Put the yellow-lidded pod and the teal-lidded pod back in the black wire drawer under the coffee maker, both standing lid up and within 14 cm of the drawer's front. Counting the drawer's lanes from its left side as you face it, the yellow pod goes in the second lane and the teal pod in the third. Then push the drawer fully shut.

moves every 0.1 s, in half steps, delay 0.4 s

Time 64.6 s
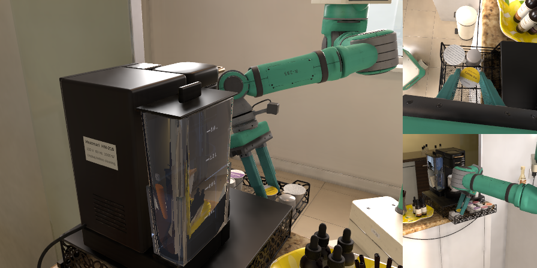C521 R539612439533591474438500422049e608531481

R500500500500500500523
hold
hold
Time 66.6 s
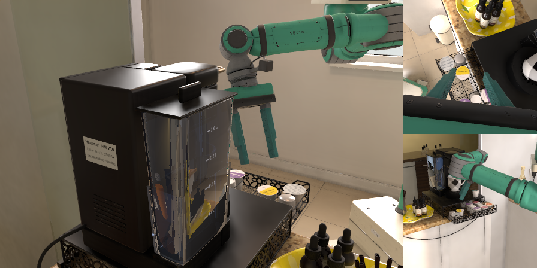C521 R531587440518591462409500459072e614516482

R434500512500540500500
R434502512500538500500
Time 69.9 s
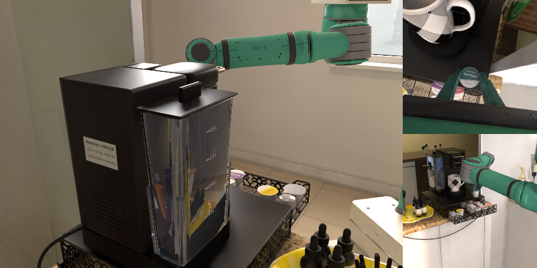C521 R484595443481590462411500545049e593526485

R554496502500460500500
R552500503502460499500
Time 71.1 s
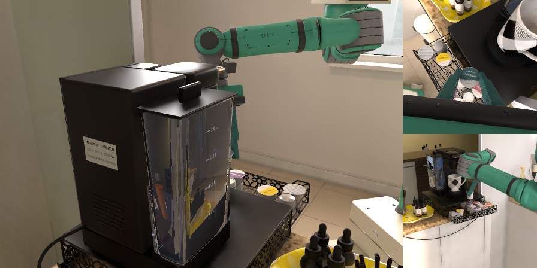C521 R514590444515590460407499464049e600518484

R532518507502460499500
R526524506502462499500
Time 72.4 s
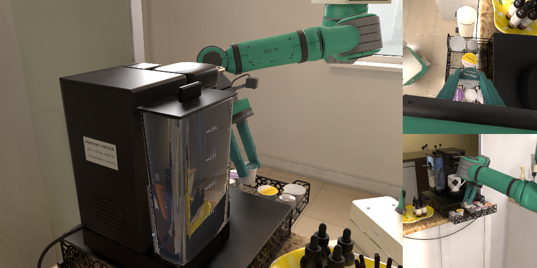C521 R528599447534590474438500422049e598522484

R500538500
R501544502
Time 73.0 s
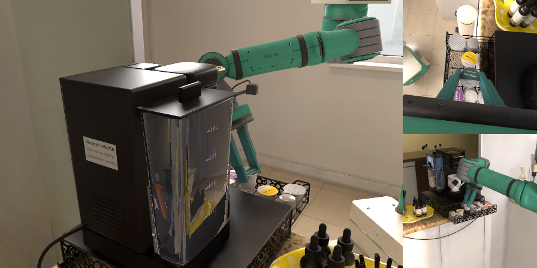C521 R528604446534590474438500422049e598524484

R500508500
hold
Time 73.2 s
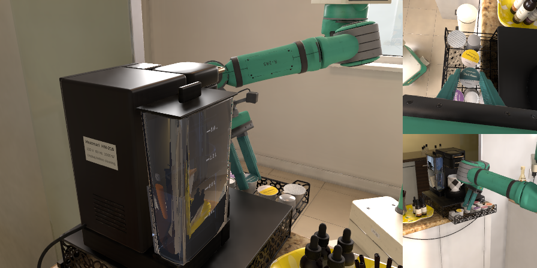C521 R529609446534590474438500421049e598527483

hold
R500502500500500500524
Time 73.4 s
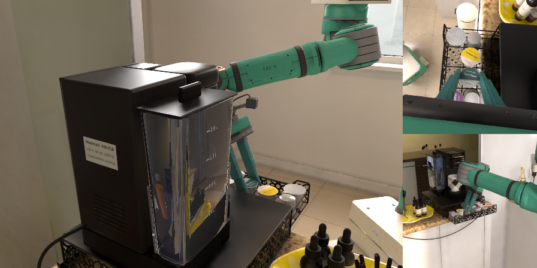C521 R529612446534590474438500422049e598529483

hold
hold
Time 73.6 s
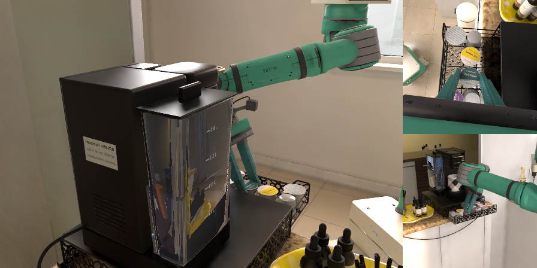C521 R529612446534590474438500422049e598529483

hold
R498492501
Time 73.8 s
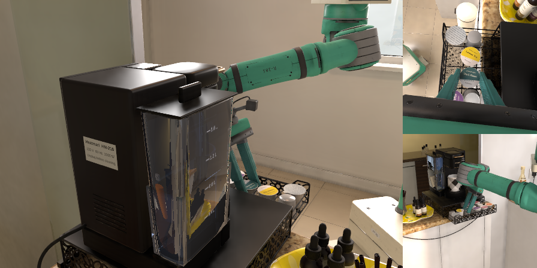C521 R529612446534590474438500422049e598529483

R500476500
R503460503500504500500
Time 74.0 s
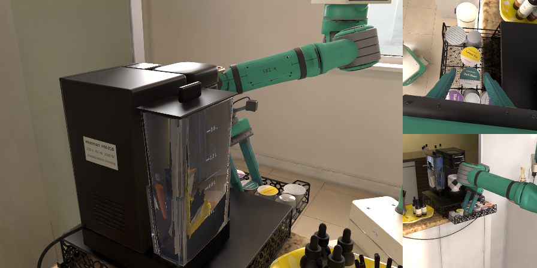C521 R528613446534590474438500422073e598529483

R504452507500510500500
R503456513500518500500
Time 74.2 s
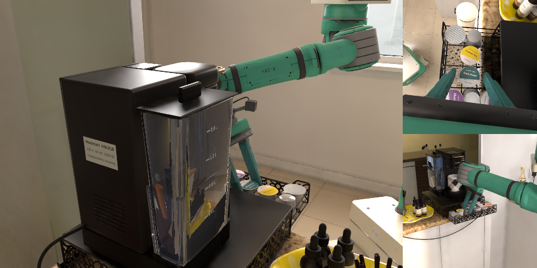C521 R529612446534590474438500421073e598529483

R506472519500528500500
R509484523500536500500
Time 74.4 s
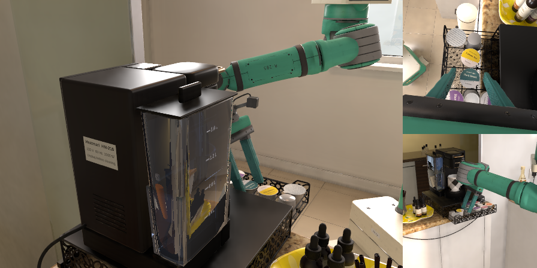C521 R529610446534590474438500422073e598528483

R515494527500538500500
R515496530502536499500
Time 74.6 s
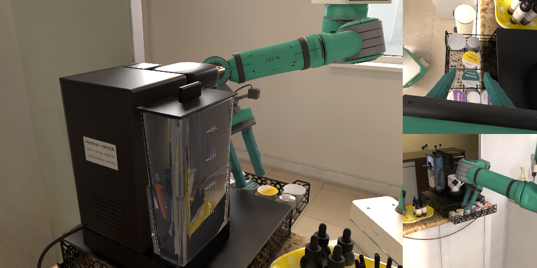C521 R529604447532590472434500425073e600524483

R515500530503536500500
R515500530501536502500
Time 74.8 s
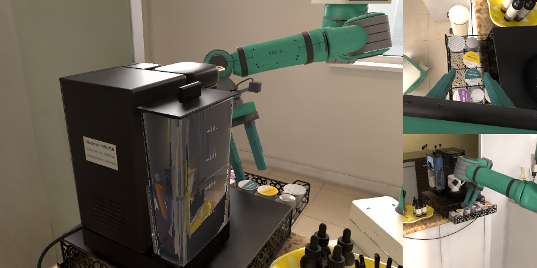C521 R530602450527590467423500436073e606520483

R515500530500536500500
R512500532502536499500
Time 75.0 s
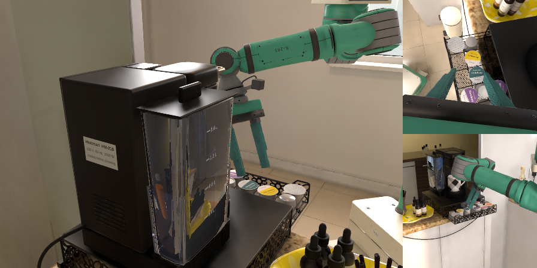C521 R531601453524590464417500445073e608519482

R513500531503536500500
R513500531501536502500
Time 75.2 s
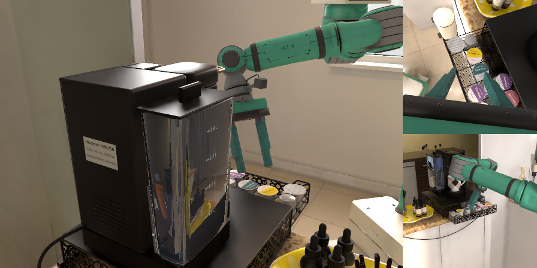C521 R533601456519591462410500456073e613517482

R512500532500536500500
R510500531502536499500
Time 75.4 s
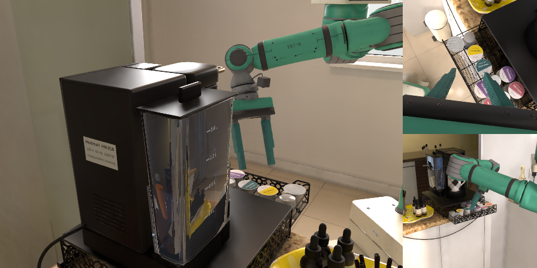C521 R535601460512590459404500472073e620515482

R510502528503536500500
R508508522501536502500
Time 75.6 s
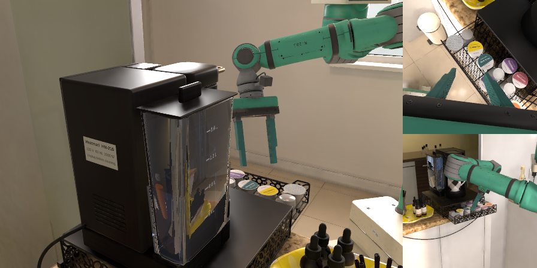C521 R536601463506591458401500486073e626514482

R506512519500536500500
R502518514502538499500
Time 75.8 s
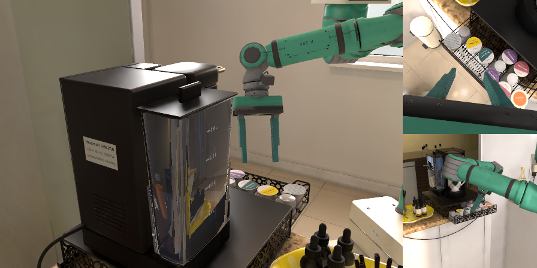C521 R537601467501591458400500499073e630514482

R499522508502538499500
R496528501501536502500
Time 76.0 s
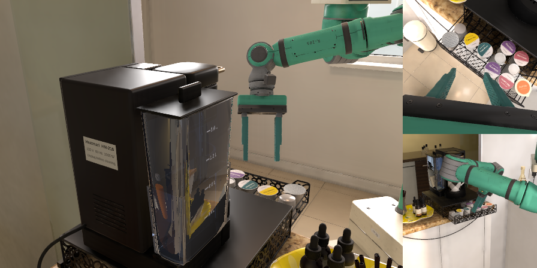C521 R538602468496591458400500509073e632514482

R493534498501536502500
R493536495500530500500
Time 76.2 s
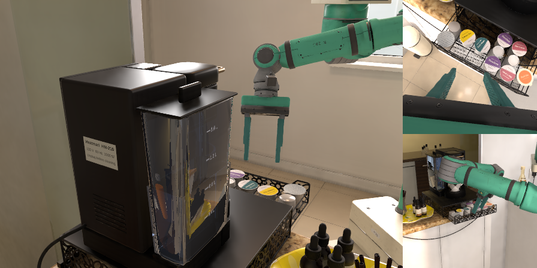C521 R539603470490591459403500523073e637514482

R492534494500522500500
R493526495500512500500
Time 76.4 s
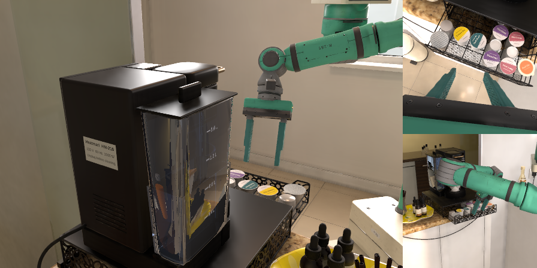C521 R538606471485591461407501537073e640516482

R497512497
hold
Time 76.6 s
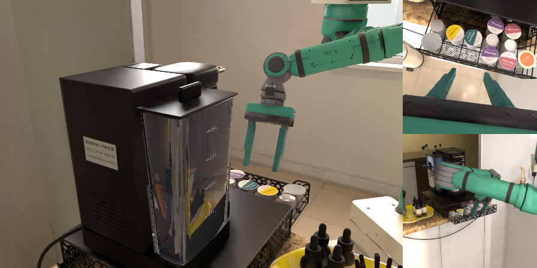C521 R538610471480591464413500548073e644518482

hold
hold
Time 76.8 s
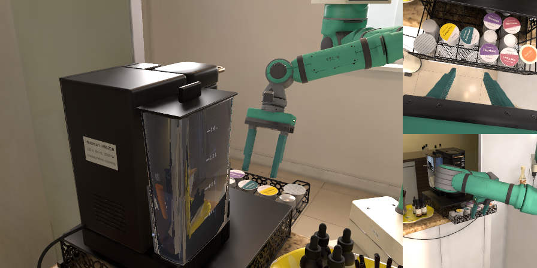C521 R537613470478591465416500554073e645521482

R494500492
R486500480
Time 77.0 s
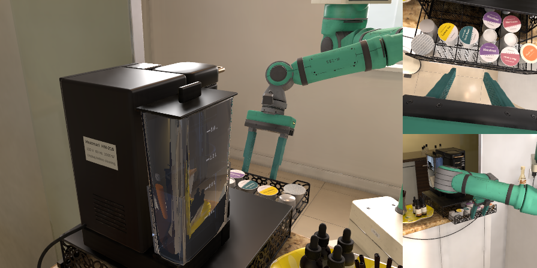C521 R537614470477591465416500555073e645522481

R481500471
R477500464
R470498452498500501500
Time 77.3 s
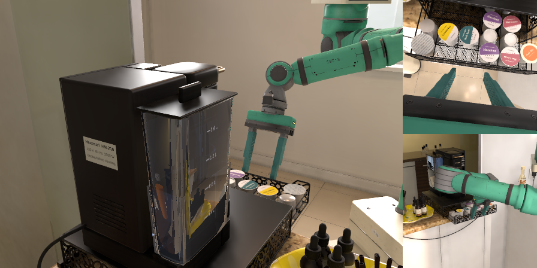C521 R537614470477591465416500555073e645522481

R465498443497500503500
R461500439
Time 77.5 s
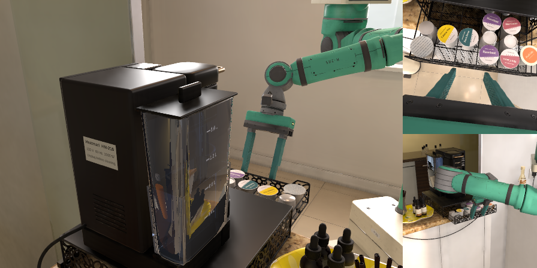C521 R535614468477591465416500555073e644522481

R460500437497500503500
R460500440
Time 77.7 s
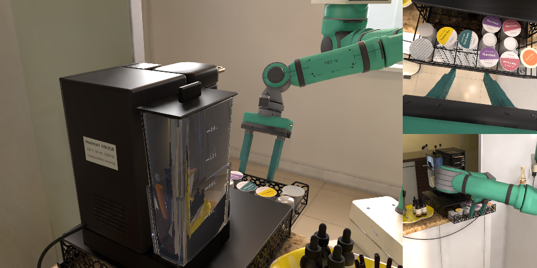C521 R532614463478591465416500555073e641524481

R463500444
R468500453497500503500
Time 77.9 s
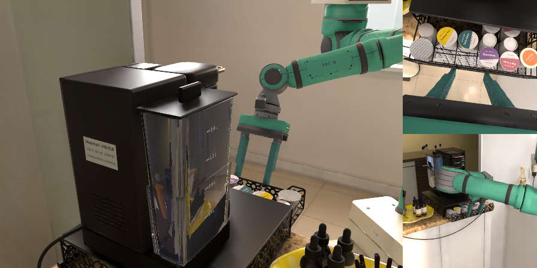C521 R529614458477591465416500555073e639524480

R477498464
R485498476
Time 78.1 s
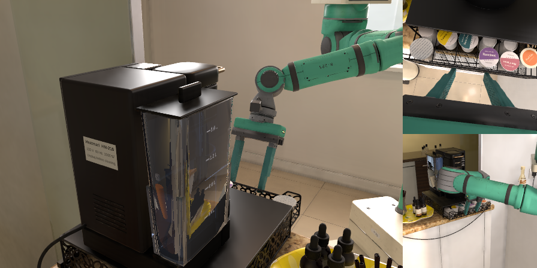C521 R525614452476590464416500555073e635526480

R489500483
R492500488
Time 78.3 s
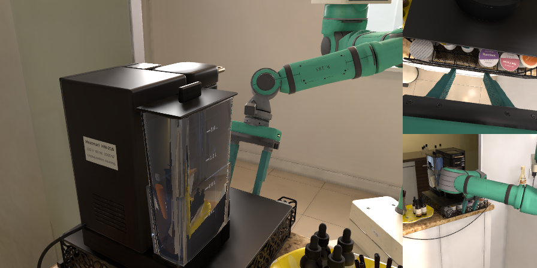C521 R521614446476590464416500555073e631527479

R495500494
R496500495
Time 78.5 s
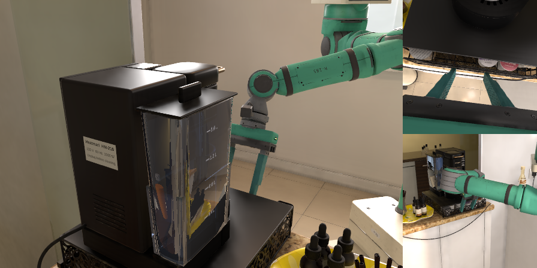C521 R518614442476590463416500555073e629528479

R496500495
hold
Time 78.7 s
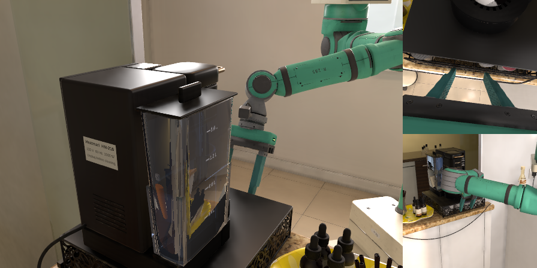C521 R517614439475590463416500555073e628529479

R499500498
R497500497
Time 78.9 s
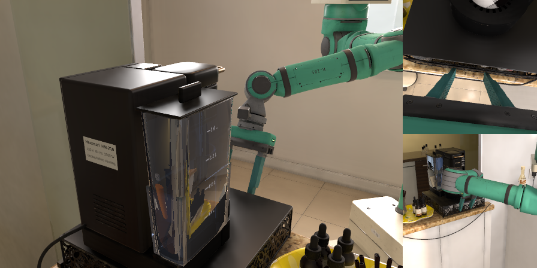C521 R517614439475590463416500555073e627529479

hold
R497500497
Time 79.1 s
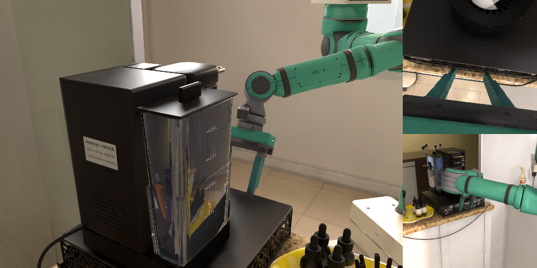C521 R516614439475590463416500555073e627529479

R497500497
R497500497
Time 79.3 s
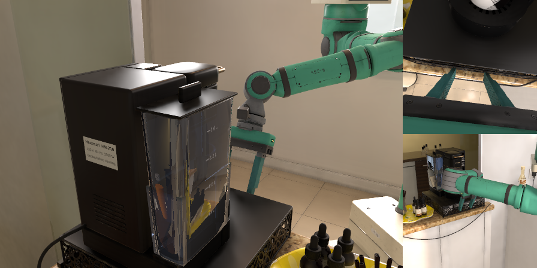C521 R516614438475590463416500555073e627529479

hold
hold
